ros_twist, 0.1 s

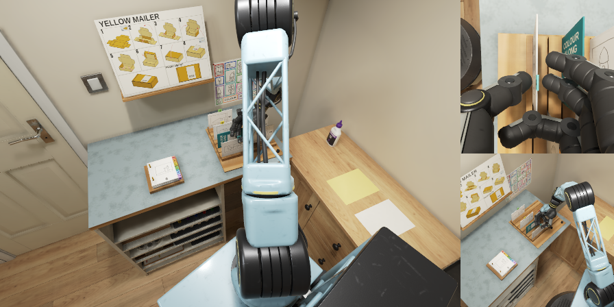R 571 -367 139, 21 43 -88, 94 -35 5, 12, tips 0 -19 176, 30 19 178, 0 17 178, -30 -25 119. Camera 1 154 906, 51 -41 -76, -63 -78 0

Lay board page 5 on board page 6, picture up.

twist: {linear: {x: 0.000, y: 0.000, z: 0.000}, angular: {x: 0.00, y: 0.00, z: 0.00}}
gripper: {position: 0.004}
thumb: {thumb_x: 0.000, thumb_y: 0.075, thumb_z: -0.020}
index: {index_x: 0.000, index_y: 0.000, index_z: 0.000}
middle: {middle_x: 0.000, middle_y: -0.080, middle_z: -0.027}
ring: {ring_x: 0.000, ring_y: 0.000, ring_z: 0.000}
